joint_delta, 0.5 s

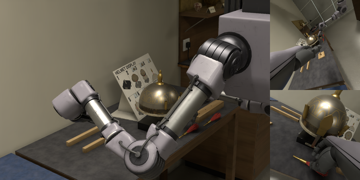R joints -2 20 97 24 -57 11, 479 -359 843, 1 18 -98, 99 -11 0, 16, tips 15 31 124, 22 62 126, 5 62 125, -11 40 66, -27 38 59. L joints 13 44 110 88 -88 -51, 459 311 1044, 6 -18 -98, -25 95 -19, 42, tips 69 -88 86, 30 -140 101, 5 -149 106, -20 -141 101, -44 -119 89. Torso joints 544. Base. Camera -460 1214 1674, 59 -73 -34, -78 -62 -3

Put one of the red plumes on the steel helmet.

R506480436499552468512t500494500i501506500m500507500r500500500l500500500 L500500500500500500499i500500500m500500501r500499500l500500499
